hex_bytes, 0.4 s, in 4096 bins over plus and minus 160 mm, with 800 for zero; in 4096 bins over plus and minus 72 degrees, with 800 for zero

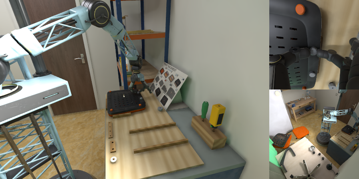R 6 522 1050, 3 100 0, 98 -3 19, 14, tips 0 -21 158, 30 100 174, 0 16 160, -30 100 174. Base. Camera 588, -2 43 90, 100 5 0

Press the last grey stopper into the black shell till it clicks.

80A7FF824800800800FFE800800800800800800800800800800800800800800800
